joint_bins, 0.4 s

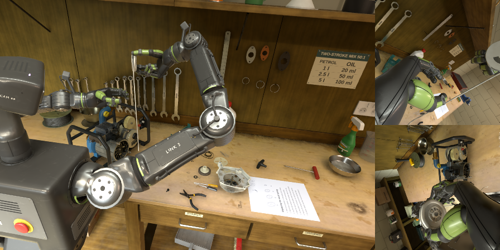R joints -41 124 76 80 158 -80 95, 420 -169 549, -25 97 -1, 55 13 -83, 61, tips 15 6 124, 24 82 125, 6 83 125, -10 43 56, -22 41 51. L joints 85 36 -73 120 43 -22 139, 418 -103 401, -23 -97 0, -97 23 -1, 30, tips 16 -27 124, 23 -71 125, 6 -72 125, -10 -40 66, -21 -39 59. Torso joints 469. Camera -355 -447 770, 86 9 -50, 14 -99 7

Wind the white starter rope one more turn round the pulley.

128 128 128 129 128 128 128 124 128 128 128 128 128 128 128 128 128 128 128 128 128 128 128 88 123 128 128 88 134 128 97 128 130 128 128 128 128 128 128 128 128 128 128 128 128 128 129
